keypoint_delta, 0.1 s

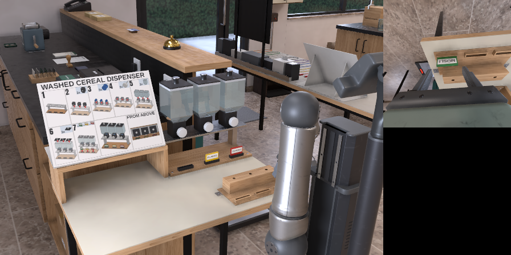R 348 731 1365, -20 91 37, -88 0 -48, 75. Base. Camera 809, 0 38 93, 100 0 0

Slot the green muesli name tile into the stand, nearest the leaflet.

R501500499501500499501500499 B500500500
